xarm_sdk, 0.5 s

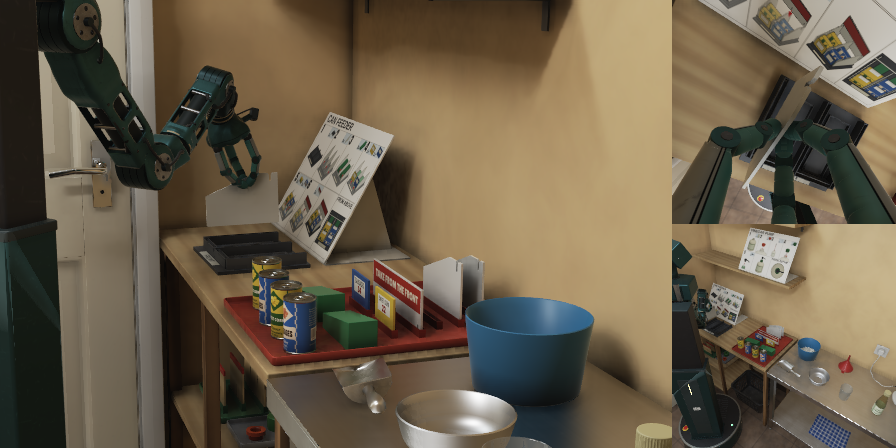R 618 15 150, 26 -23 -94, -64 -77 1, 1, tips 0 -12 153, 6 3 152, -6 3 152. Base. Camera -1314 -1400 587, 83 51 -22, 52 -85 1
arm.set_servo_cartesian([617.6, 14.6, 149.5, 179.6, -20.2, -39.6])
arm.set_gripper_position(3)
arm.move_thumb(0.0, -12.0, 152.9)
arm.move_index(5.9, 3.4, 151.5)
arm.move_middle(-5.9, 3.4, 151.7)
base.move(0.0, 0.0, 0.0)

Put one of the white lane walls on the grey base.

arm.set_servo_cartesian([618.8, 19.2, 139.1, 180.1, -20.2, -38.8])
arm.set_gripper_position(0)
arm.move_thumb(0.0, 2.5, 145.4)
arm.move_index(-8.6, -4.7, 141.7)
arm.move_middle(9.5, -5.7, 141.0)
base.move(-0.3, 0.0, 0.0)
